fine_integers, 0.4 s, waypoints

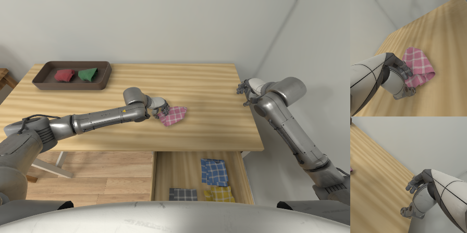R 590 -318 991, 16 2 -99, 98 14 17, 51, tips 13 17 134, 25 84 135, 7 84 135, -11 84 132. L 593 77 841, 0 -1 -100, -60 80 -1, 31, tips 15 -27 134, 25 -74 136, 7 -74 135, -11 -74 131. Base. Head 0 56. Camera 126 -1 1522, 56 0 -83, 0 -100 0
59040,-31843,99101,19864,22835,1915,5065,1312,1735,13411,2467,8445,13529,687,8396,13522,-1132,8423,13161,59334,7726,84135,-9935,29782,-121,3060,1474,-2739,13429,2517,-7436,13571,663,-7402,13521,-1124,-7427,13106,0,0,0,13,9759

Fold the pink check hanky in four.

59038,-31829,99107,19862,22835,1913,5053,1308,1739,13411,2477,8395,13541,684,8393,13524,-1127,8380,13160,59878,7076,84149,-9940,29769,-124,3018,1458,-2706,13456,2515,-7446,13571,681,-7463,13530,-1121,-7433,13103,3,-8,-3,13,9759
